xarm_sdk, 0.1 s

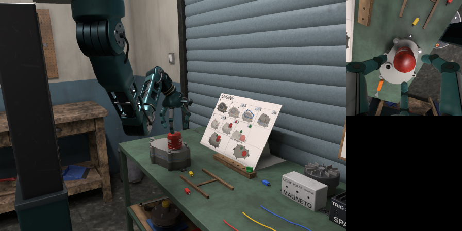R 426 295 182, 0 0 -100, -99 11 0, 87, tips 0 -52 152, 45 26 152, -45 26 152. Base. Camera -97 -761 520, 43 87 -24, 89 -45 -5
arm.set_servo_cartesian([426.3, 295.1, 181.9, -179.9, 0.0, -96.5])
arm.set_gripper_position(502)
arm.move_thumb(0.0, -52.0, 152.3)
arm.move_index(45.2, 26.1, 152.4)
arm.move_middle(-44.7, 25.8, 152.5)
base.move(0.0, 0.0, 0.0)

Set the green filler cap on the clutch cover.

arm.set_servo_cartesian([426.3, 295.2, 186.8, -180.0, 0.0, -96.5])
arm.set_gripper_position(493)
arm.move_thumb(0.0, -49.6, 152.3)
arm.move_index(43.3, 24.6, 152.5)
arm.move_middle(-42.8, 24.4, 152.5)
